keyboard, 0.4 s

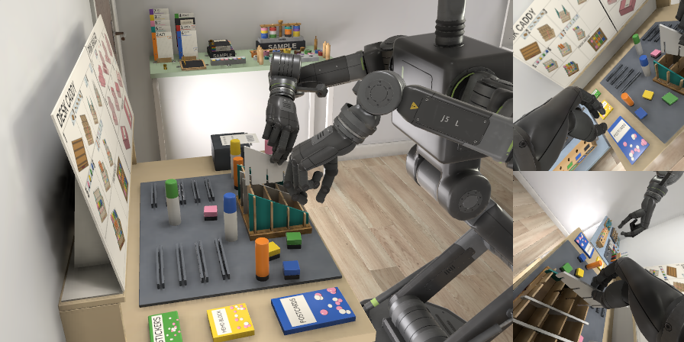R 37 488 1075, -32 93 -17, 22 -10 -97, 0, tips 14 40 124, 24 54 125, 6 54 125, -10 43 56, -22 42 51. L 90 437 798, 0 100 0, 100 0 -6, 14, tips 15 -32 125, 24 -61 126, 7 -62 125, -10 -41 66, -21 -39 60. Base. Camera 676, -1 44 90, 100 2 0

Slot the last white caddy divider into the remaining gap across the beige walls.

R> f10
